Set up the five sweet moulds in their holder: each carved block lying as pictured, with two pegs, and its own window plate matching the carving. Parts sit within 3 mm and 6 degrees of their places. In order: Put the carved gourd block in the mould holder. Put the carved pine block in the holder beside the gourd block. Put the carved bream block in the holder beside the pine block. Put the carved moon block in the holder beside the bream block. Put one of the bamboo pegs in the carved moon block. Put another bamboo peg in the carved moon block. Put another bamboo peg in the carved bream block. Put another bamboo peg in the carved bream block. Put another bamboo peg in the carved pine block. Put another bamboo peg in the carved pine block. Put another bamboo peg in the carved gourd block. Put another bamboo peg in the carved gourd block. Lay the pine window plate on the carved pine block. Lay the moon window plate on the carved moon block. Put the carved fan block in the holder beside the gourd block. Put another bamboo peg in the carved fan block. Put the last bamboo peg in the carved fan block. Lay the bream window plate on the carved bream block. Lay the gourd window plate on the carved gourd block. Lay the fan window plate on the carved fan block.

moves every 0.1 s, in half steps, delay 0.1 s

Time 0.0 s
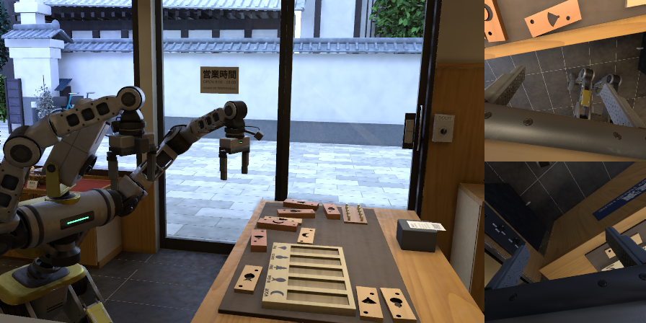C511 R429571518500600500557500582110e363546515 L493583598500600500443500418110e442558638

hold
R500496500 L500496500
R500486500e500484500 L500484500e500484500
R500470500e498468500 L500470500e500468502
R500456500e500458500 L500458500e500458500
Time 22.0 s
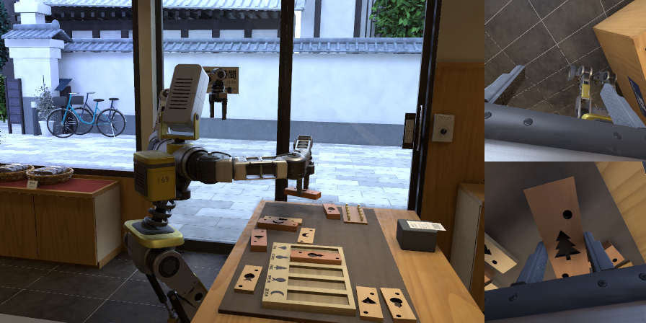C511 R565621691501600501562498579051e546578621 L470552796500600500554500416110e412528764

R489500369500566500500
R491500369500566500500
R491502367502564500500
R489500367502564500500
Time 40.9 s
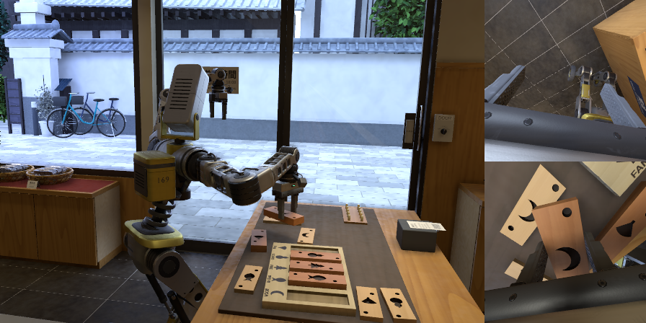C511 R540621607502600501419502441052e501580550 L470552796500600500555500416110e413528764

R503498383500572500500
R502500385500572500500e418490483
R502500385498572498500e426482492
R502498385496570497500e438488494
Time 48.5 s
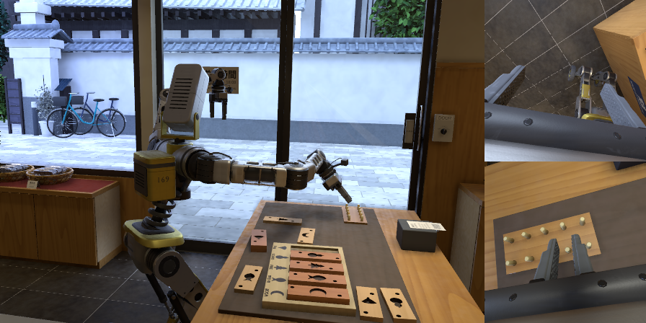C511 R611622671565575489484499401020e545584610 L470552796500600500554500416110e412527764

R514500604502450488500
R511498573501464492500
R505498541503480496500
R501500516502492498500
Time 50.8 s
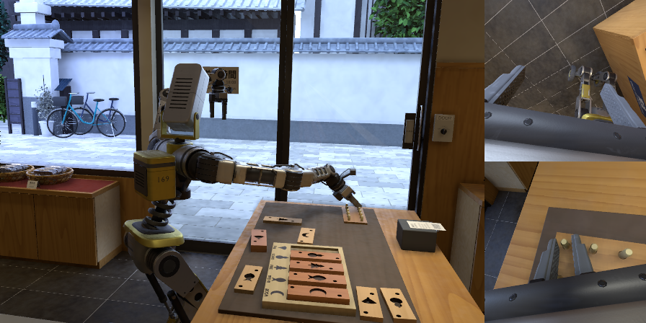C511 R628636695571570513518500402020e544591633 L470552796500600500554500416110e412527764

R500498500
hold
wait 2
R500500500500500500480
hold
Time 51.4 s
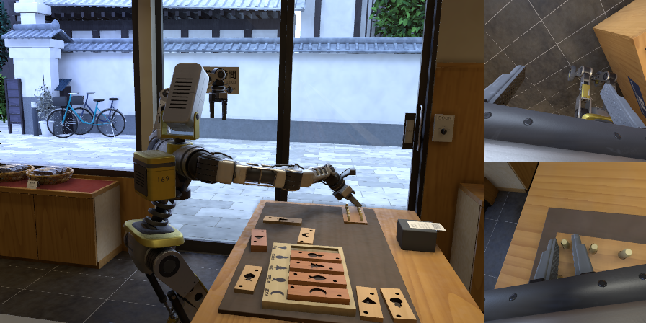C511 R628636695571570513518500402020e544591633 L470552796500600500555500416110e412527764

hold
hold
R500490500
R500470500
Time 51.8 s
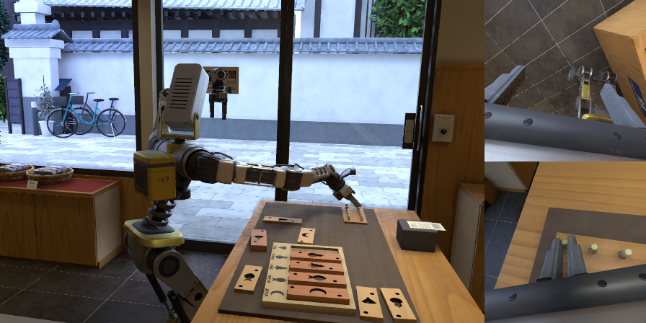C511 R628636695571570513518500402009e544591633 L470552796500600500555500416110e412527764

R496442489500502500500
R487420469500508500500
R473426439500516500500
R457458404500526502500
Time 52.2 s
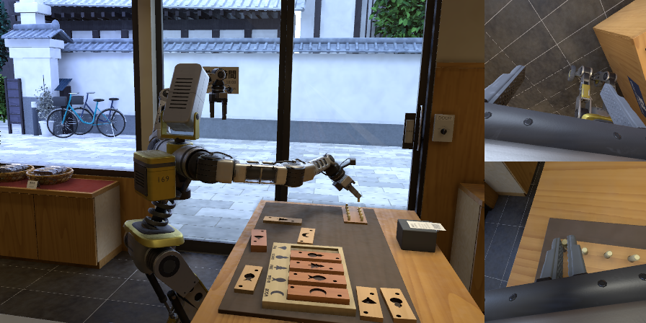C511 R626622691571569510514500401009e545586628 L470552796500600500554500416110e412527764

R446486380500532502500
R444496371500534500500
R442502371500536500500e485494402
R442504371500536502500
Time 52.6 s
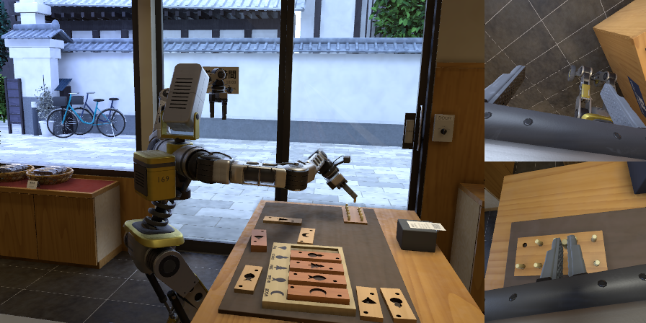C511 R614618666572569494491501400009e545584607 L470552796500600500555500416110e412527764

R442502371500536502500
R442502371500536502500
R440502371498536502500
R440502373498536502500
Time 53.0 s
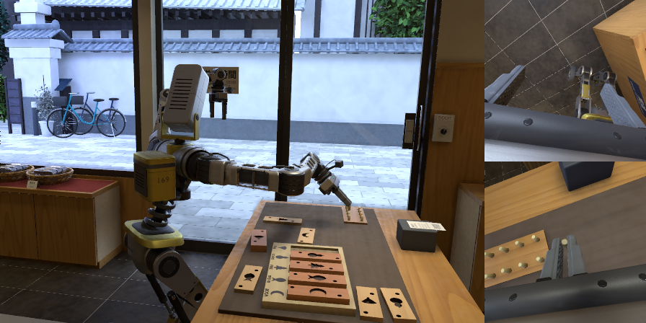C511 R601618639568570476466501406009e539583587 L470552796500600500554500416110e413528764

R440502373500536502500
R438504370500536500500
R438502370500534500500
R438502372500534502500
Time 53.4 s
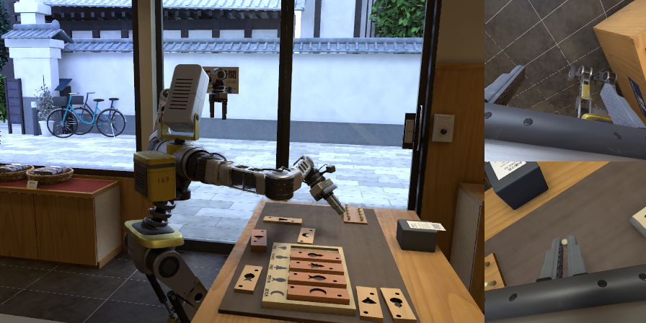C511 R588618612560569460443501418009e528583570 L470552796500600500554500416110e413528764

R437502374500536502500
R437502374498536502500
R439500375498534500500
R439500375500534500500e411492451
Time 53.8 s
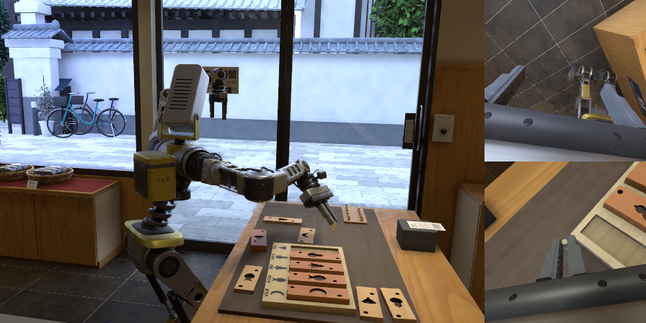C511 R574619585547570446424500435009e511580556 L470552796500600500555500416110e413528764

R437500376500534502500e407496459
R437500376500534502500e408496467
R437500376500534500500e409494475
R437500378500534500500
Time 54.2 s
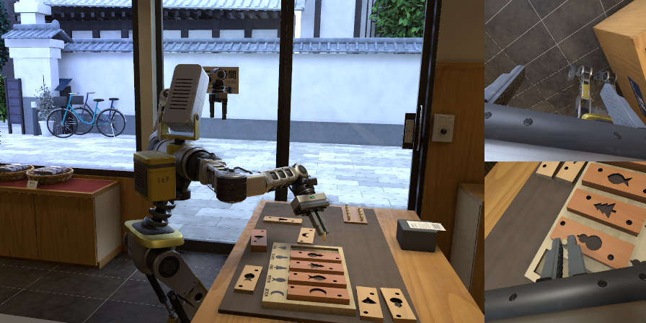C511 R561618558532570436410500456009e491578547 L470552796500600500554500416110e413528764

R437500378498534500500
R437498378498534500500
R437498378500534500500e436500498
R436500380500534500500e447502502
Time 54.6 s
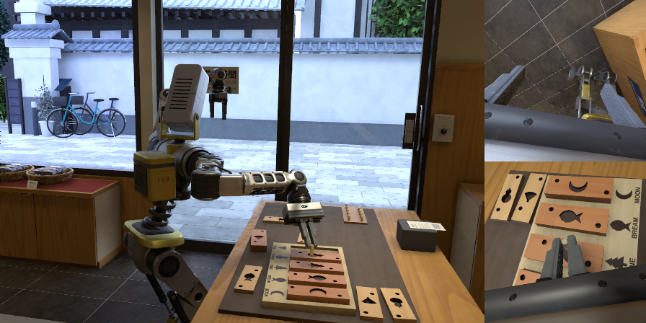C511 R547618531514570430402500480009e473576544 L470552796500600500555500416110e412528764

R440502385500534500500e459500502 Le500504502
R443502391498530500500e473502502
R453510413500524500500
R472522447500514500500
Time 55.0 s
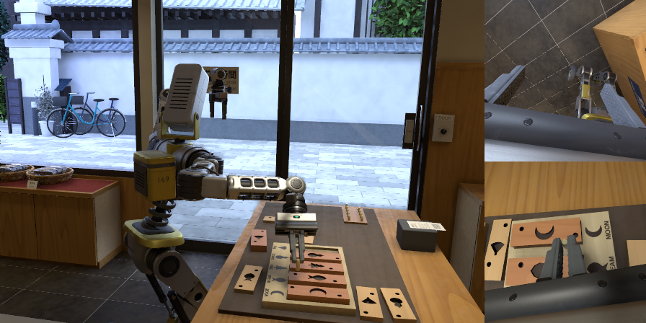C511 R534619507497570428400500504009e464577544 L470552796500600500555500416110e412528764

R489522478500506500500
hold
R500502500
hold
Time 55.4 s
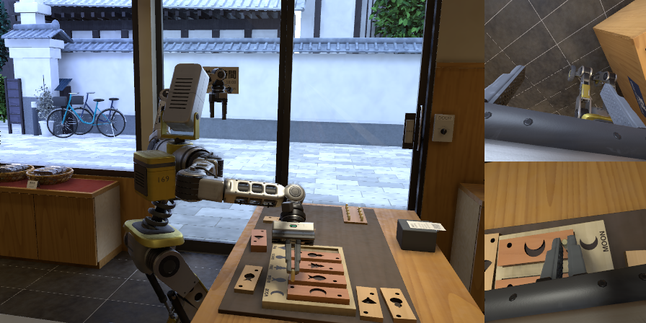C511 R531622502494570429400500508009e463577545 L470552796500600500555500416110e412528764

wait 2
R500508500
R500516500
R502522500
R502524500
R500524500
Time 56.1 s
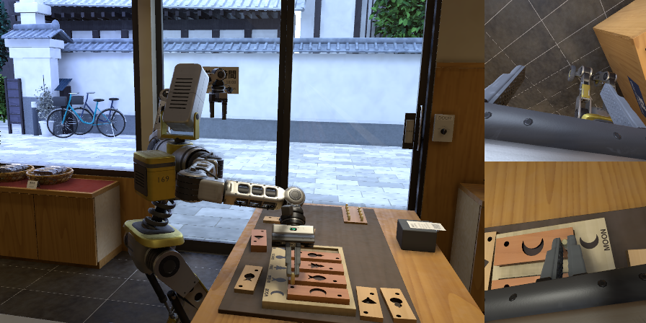C511 R531625502494570429400500508009e463577544 L470552796500600500555500416110e412528764

R500522500
R500514500
hold
hold
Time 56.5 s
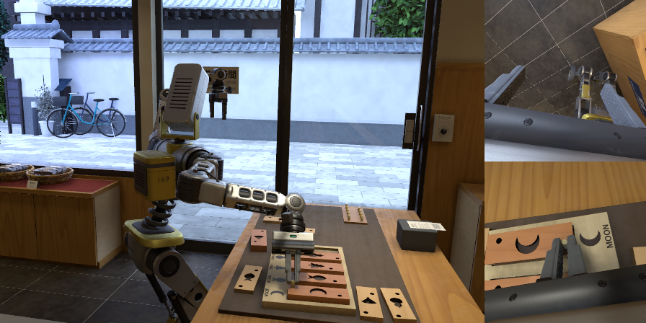C511 R531630502494570429400500508009e464578544 L470552796500600500555500416110e412528764

R500500500500500500511
hold
hold
hold
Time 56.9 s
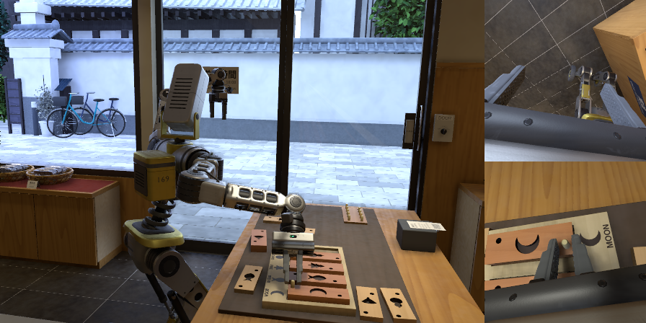C511 R531630502494570429400500508020e464578544 L470552796500600500555500416110e412528764

R500496502
R500478502
R503462509500498500500
R521462544502488500500e502498500
R541472586502476500500e508500499
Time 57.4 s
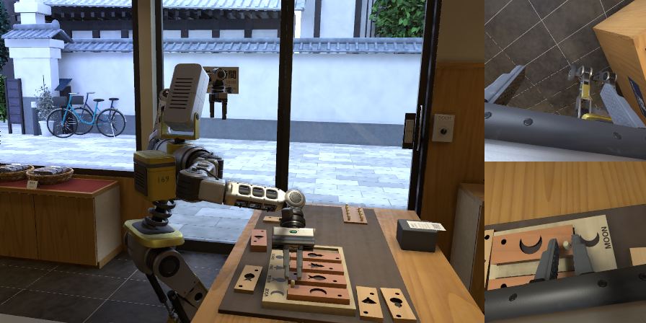C511 R531627503494570429400500508020e463577544 L470552796500600500555500416110e412528764

R555484614504470501500e523502498
R557494623504468501506e539500498
R559500625504466501500e545506497
R557502627506464501500
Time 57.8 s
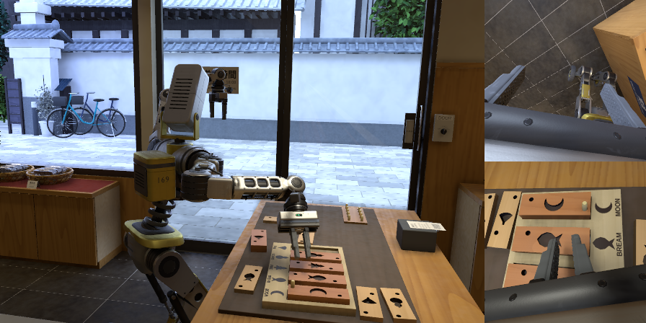C511 R542621525509572431401500487020e468577544 L470552796500600500555500416110e413528764

R557502627506466501500
R557502627506466503500
R559500627504466503500
R558502629504464503500e594514521
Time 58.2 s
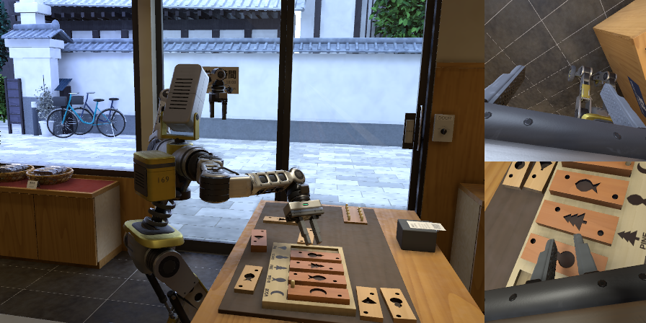C511 R554622553525574438408500462026e482578545 L470552796500600500555500416110e412528764

R556502629506464503500
R556500629506466503500
R554500628504466503500
R556500629504466503500
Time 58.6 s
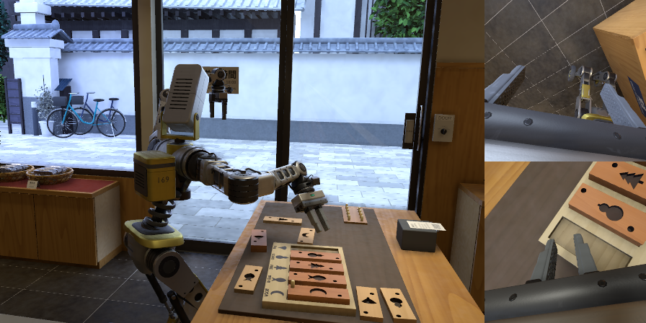C511 R567622580539577448420499439026e502580551 L470552796500600500555500416110e413528764

R556500629504466503500
R554500628506464503500
R554500630506464503500
R554502630503466505500e571500576
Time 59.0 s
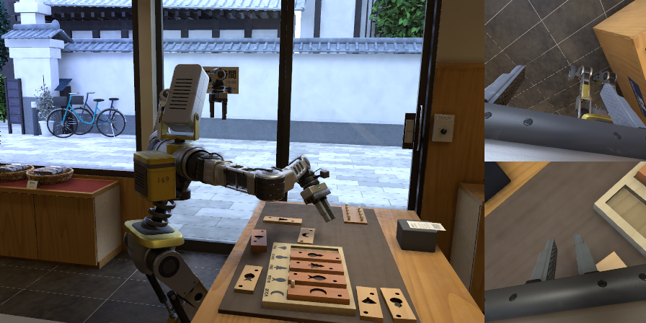C511 R579622608548579462439500421026e522581564 L470552796500600500555500416110e413528764

R554502630501466504500
R552500628502464502500
R552500628504464503500
R554500630503464505500
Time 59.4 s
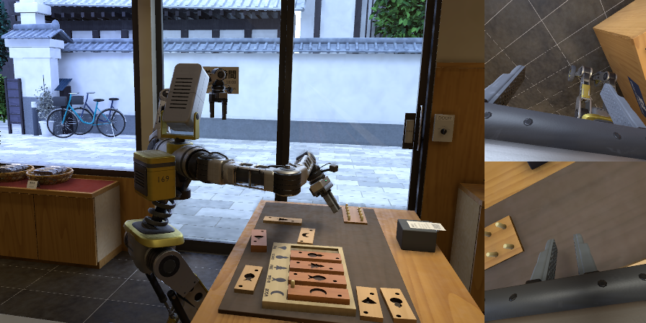C511 R589622633553581474458499409026e536582582 L470552796500600500555500416110e412528764

R554500630501464504500e537496597
R552498630502466502500e529492598
R552498628502466502500
R552500628501464504500
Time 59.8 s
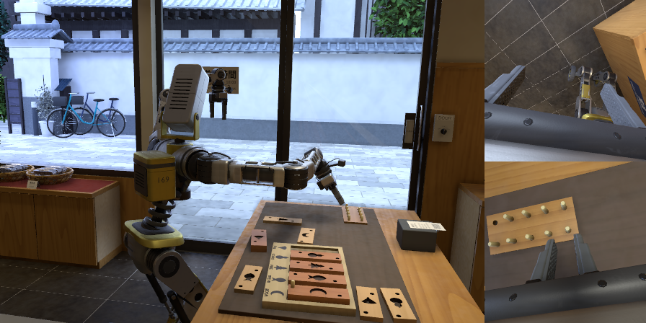C511 R602622664555583492486499401026e544581603 L470552796500600500555500416110e413528764

R551502624501466504500
R548506617502468502500
R537526585500476500500
R523548548500486500500
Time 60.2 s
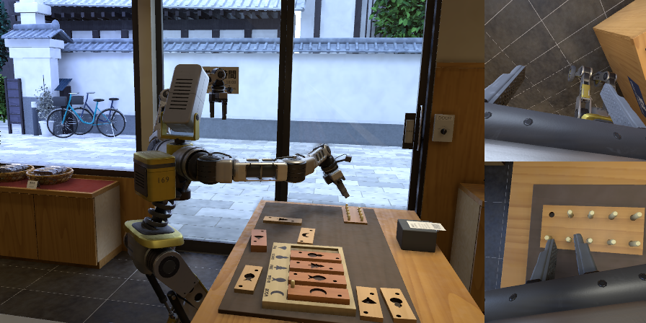C511 R612623691552585506511500401026e545581628 L470552796500600500554500416110e413528764

R511552518500494500500
R506544503
R502534498
R502526498
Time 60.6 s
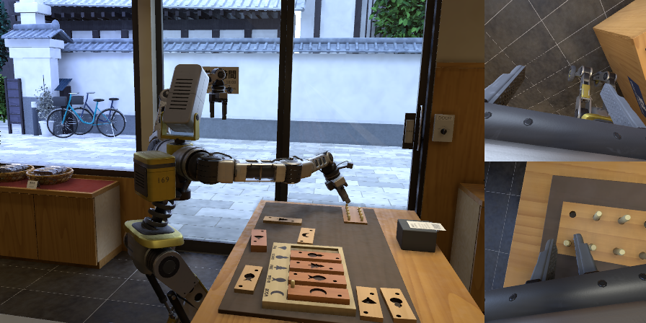C511 R615631698551586509517500402026e543586636 L470552796500600500554500416110e413528764

R500514500
R500506500
hold
hold
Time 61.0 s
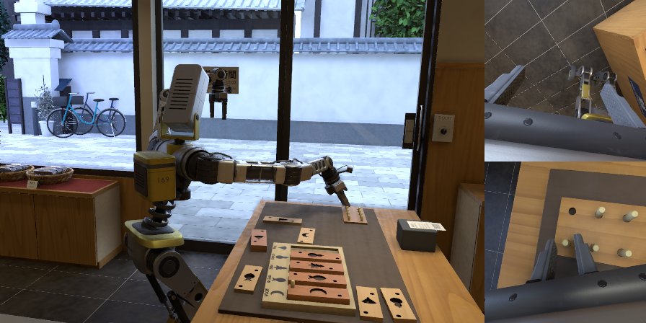C511 R615636698551585509517500402026e543587636 L470552796500600500555500416110e413528764

R500500500500500500474
hold
hold
hold
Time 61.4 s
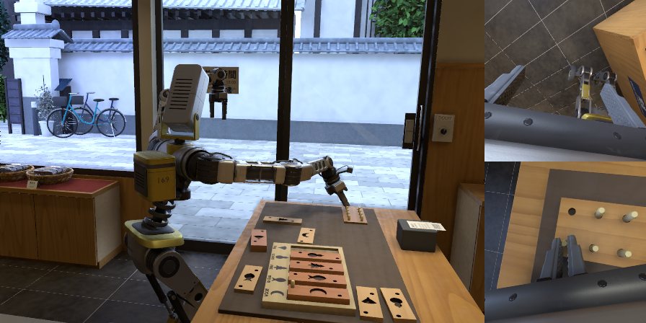C511 R615636698551585509517500402009e543587636 L470552796500600500555500416110e413528764

R500498500
R500482500
R498460498
R495432483
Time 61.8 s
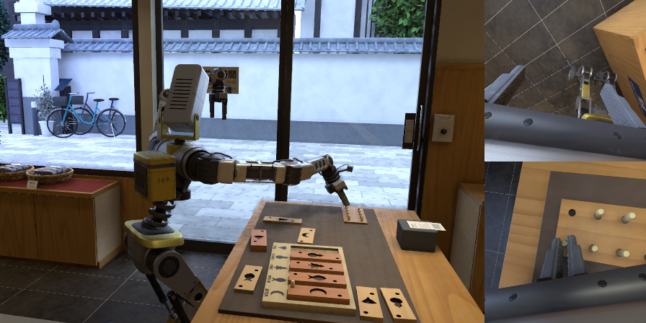C511 R615634698552585509517500402009e543587636 L470552796500600500555500416110e413528764

R490416462
R482436424500502500500
R473470392500504500500
R467492375500506502500
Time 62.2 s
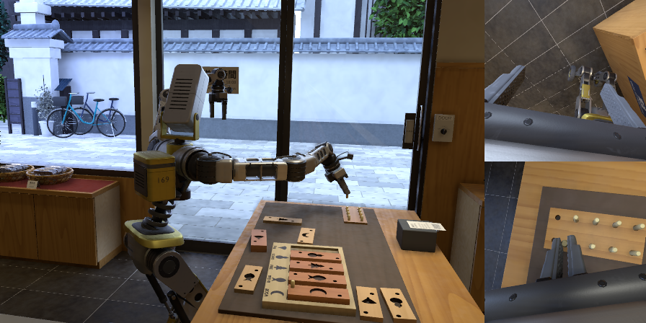C511 R612620687552585508517499401009e545581625 L469552796500600500555500416110e413528764

R464500373500506502500
R464502373500506502500
R466502371
R466504371500504502500
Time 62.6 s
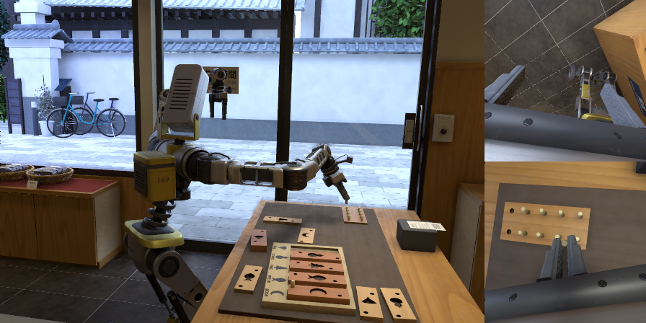C511 R605619660552585507513500401009e542581596 L470552796500600500555500416110e413528764

R466504371500506502500
R466502373500506502500
R466502373498504500500
R466502373498504500500
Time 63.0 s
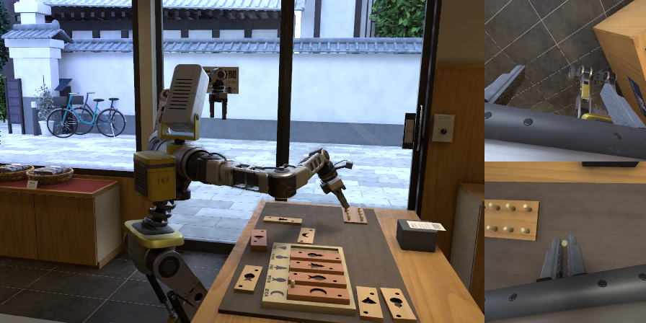C511 R597619632552585505509500400009e530582573 L470552796500600500555500416110e413528764

R466500373500506502500
R466500373500506502500
R466500373500504500500
R466500373500504500500e405498448
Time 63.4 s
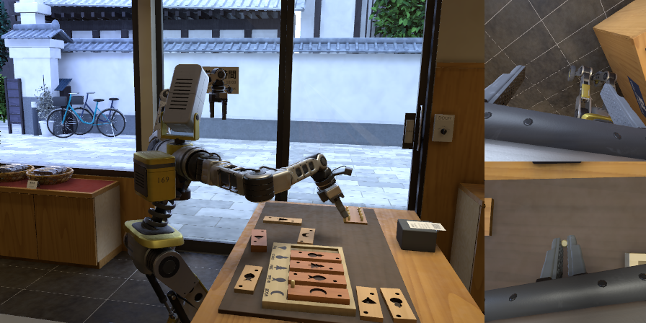C511 R589619605552585502505499400009e511580556 L470552796500600500555500416110e413528764

R466500373500506500500e409504461
R465502375500506500500e412504470
R465502375e418502479
R466500373500504500500e424504484
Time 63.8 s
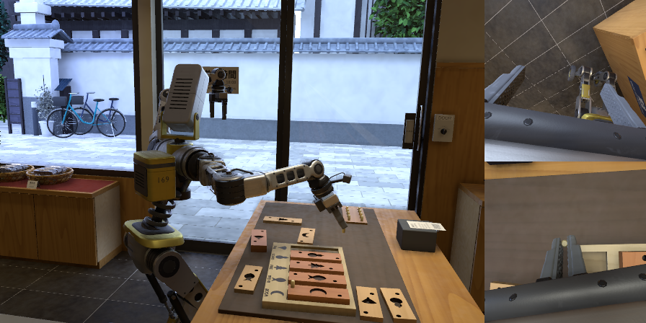C511 R582619577552585501502500400009e491580547 L470552796500600500554500416110e413528764

R466500373500506500500e433506489
R465500375500506500500e442506493
R465500375498506502500e454506497
R466498373e466506499
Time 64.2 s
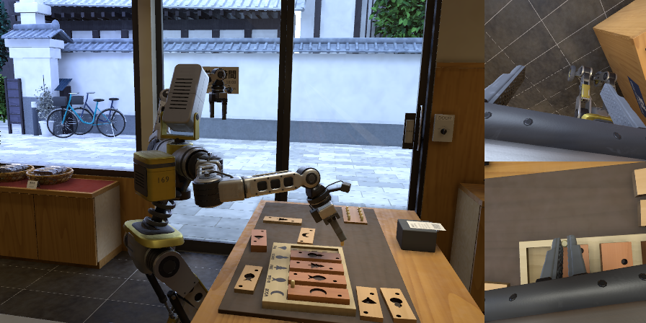C511 R574619550552585499498500400009e475581544 L470552796500600500555500416110e412528764

R466498373500504500500e474508500
R466500373500506500500e486506500
R467500375498506500500e498506500
R468500381498504500500e508504499
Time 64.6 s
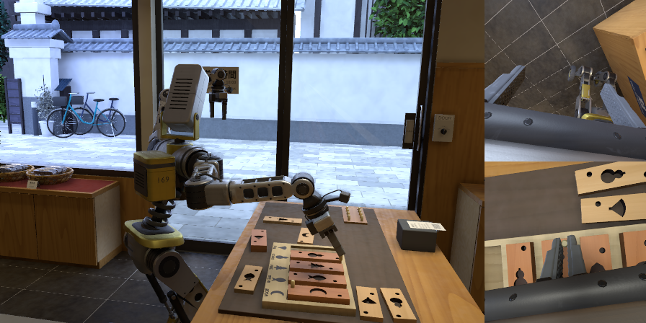C511 R566619523552585497494500400009e469582544 L470552796500600500554500416110e413528764

R471500392498504500500e518504499
R477500417
R485500445
R494500473500502500500
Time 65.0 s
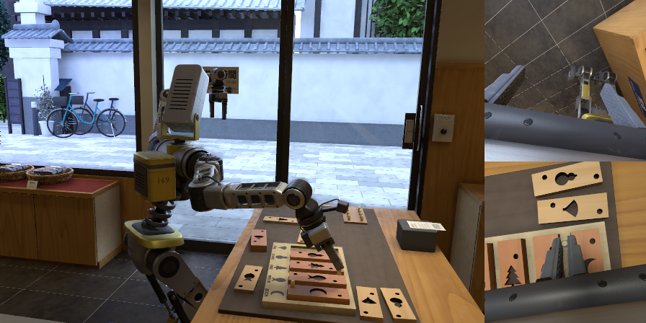C511 R561619502552585496492500400009e472584544 L470552796500600500554500416110e413528764

R499500492
hold
hold
R498502488
R496506475
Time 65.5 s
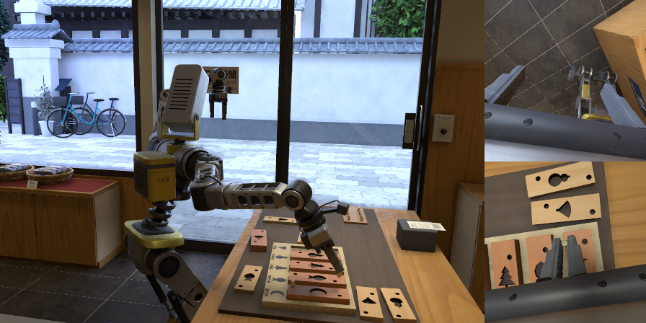C511 R560619500552585495492500400009e474583544 L470552796500600500555500416110e413528764

R496514465
R498522465498500500500
R500526478
R501526492
